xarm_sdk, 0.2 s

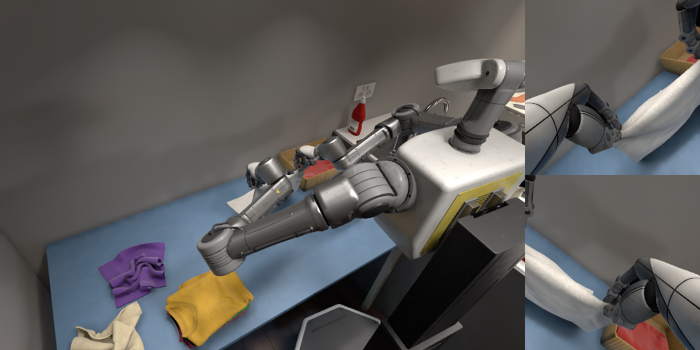R 575 81 224, 12 3 -99, 97 19 13, 0, tips 18 47 133, 25 62 136, 6 60 134, -11 56 131. L 544 295 225, 12 0 -99, -99 1 -12, 0, tips 18 -47 132, 25 -61 135, 7 -62 135, -12 -56 131. Base. Camera -290 688 1081, 68 -33 -66, -40 -92 5
right.set_servo_cartesian([575.0, 81.3, 224.5, 172.6, -0.3, 100.8])
right.set_gripper_position(0)
right.move_thumb(18.1, 46.8, 132.5)
right.move_index(24.8, 61.9, 135.5)
right.move_middle(6.1, 59.9, 134.5)
right.move_ring(-10.9, 56.0, 131.3)
left.set_servo_cartesian([544.4, 294.8, 225.3, -173.0, -0.1, -90.5])
left.set_gripper_position(0)
left.move_thumb(18.2, -47.4, 132.5)
left.move_index(24.7, -60.7, 135.3)
left.move_middle(7.2, -62.0, 135.3)
left.move_ring(-11.8, -56.0, 131.3)
base.move(0.0, 0.0, 0.0)

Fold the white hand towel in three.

right.set_servo_cartesian([545.2, 76.9, 197.5, 173.4, -0.2, 100.8])
right.move_thumb(20.1, 67.0, 123.2)
right.move_index(22.5, 46.6, 129.0)
right.move_middle(5.9, 53.2, 131.4)
right.move_ring(-11.0, 55.9, 131.3)
left.set_servo_cartesian([513.8, 291.2, 198.2, -173.5, 0.1, -90.0])
left.move_thumb(20.2, -68.4, 122.4)
left.move_index(22.7, -45.7, 129.3)
left.move_middle(6.5, -53.2, 131.3)
left.move_ring(-11.8, -55.9, 131.3)
